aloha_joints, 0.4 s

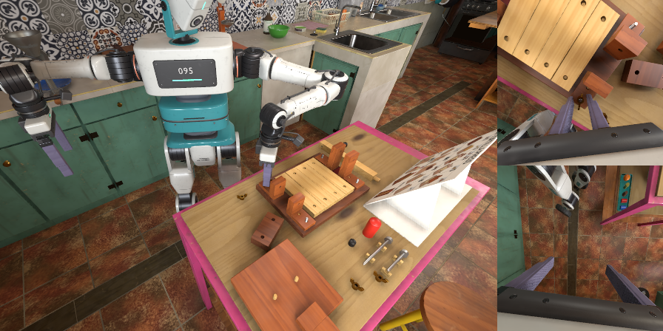R joints 103 85 -88 121 -81 102 -77, 341 -390 175, 0 0 -100, 92 40 0, 128. L joints 82 61 -85 119 85 -90 -51, 393 259 69, -1 0 -100, 95 -32 -1, 32. Torso joints 380. Base. Camera 970 121 678, -73 9 -68, 11 99 1
[1.426, 1.057, -1.492, 2.070, 1.489, -1.569, -0.887, 0.25, 1.804, 1.486, -1.538, 2.111, -1.417, 1.789, -1.339, 1.00, 0.380, 0.000, 0.000, 0.000]

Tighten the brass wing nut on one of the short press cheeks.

[1.433, 1.075, -1.473, 2.185, 1.503, -1.590, -0.730, 0.25, 1.804, 1.487, -1.538, 2.111, -1.417, 1.789, -1.339, 1.00, 0.380, 0.000, 0.000, 0.000]
